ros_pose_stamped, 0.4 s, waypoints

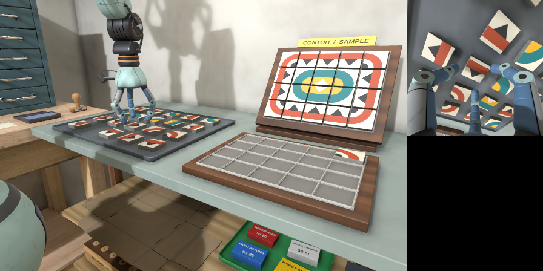R 435 121 44, 1 0 -100, 100 -3 1, 65, tips 0 -41 146, 35 20 147, -35 20 147. Base. Camera -68 -480 229, 78 54 -31, 56 -83 -1
pose: {position: {x: 0.4351, y: 0.1212, z: 0.0438}, orientation: {x: 0.719, y: 0.695, z: 0.002, w: 0.001}}
gripper: {position: 0.0653}
thumb: {thumb_x: 0.0000, thumb_y: -0.0407, thumb_z: 0.1462}
index: {index_x: 0.0353, index_y: 0.0205, index_z: 0.1467}
middle: {middle_x: -0.0350, middle_y: 0.0201, middle_z: 0.1469}
base: {forward: 0.0000, left: 0.0000, turn_left: 0.000}

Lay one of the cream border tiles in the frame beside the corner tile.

pose: {position: {x: 0.4350, y: 0.1242, z: 0.0280}, orientation: {x: 0.719, y: 0.695, z: 0.002, w: 0.001}}
thumb: {thumb_x: 0.0000, thumb_y: -0.0409, thumb_z: 0.1462}
index: {index_x: 0.0353, index_y: 0.0206, index_z: 0.1467}
middle: {middle_x: -0.0353, middle_y: 0.0202, middle_z: 0.1469}
base: {forward: -0.0001, left: 0.0000, turn_left: 0.000}
